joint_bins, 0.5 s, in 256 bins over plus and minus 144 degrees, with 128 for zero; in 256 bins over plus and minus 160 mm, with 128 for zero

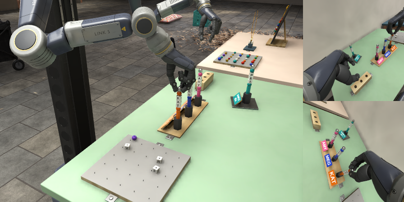R joints 47 44 -76 90 49 -63 -11, 521 -114 147, 0 0 -100, 74 68 0, 6, tips 15 36 124, 24 56 126, 6 58 126, -9 41 61, -21 39 55. L joints 68 24 -35 95 62 -92 -30, 451 302 205, 1 -41 -91, -93 33 -15, 18, tips 15 -23 124, 15 -71 126, 6 -43 74, -10 -40 66, -21 -39 59. Torso joints 704. Base. Camera 823 -792 487, -45 76 -47, 86 51 0

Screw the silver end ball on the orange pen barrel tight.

111 120 136 130 88 107 186 0 128 128 128 128 128 128 128 128 128 127 129 126 128 129 126 128 128 128 128 128 128 128 48 128 128 128 128 128 128 128 128 128 128 128 128 128 128 128 128 128 128 128
